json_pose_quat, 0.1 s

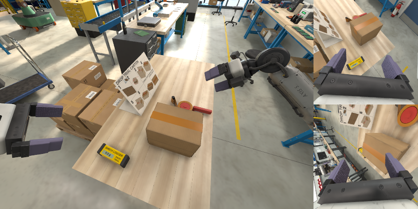R 555 -324 400, 35 66 -66, 0 -71 -71, 94. L 430 202 446, 22 -78 -58, -96 -27 0, 94. Base. Head -12 50. Camera 235 -16 704, 63 -13 -77, -21 -98 0
{"right": {"position": [0.555, -0.324, 0.400], "rotation": [0.376, -0.909, 0.067, -0.166], "gripper": 0.094}, "left": {"position": [0.430, 0.202, 0.446], "rotation": [0.276, 0.709, -0.539, 0.363], "gripper": 0.094}, "base": [0.000, 0.000, 0.000], "head": [-0.210, 0.872]}

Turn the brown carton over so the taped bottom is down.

{"base": [0.006, 0.009, -0.032], "head": [-0.212, 0.872]}
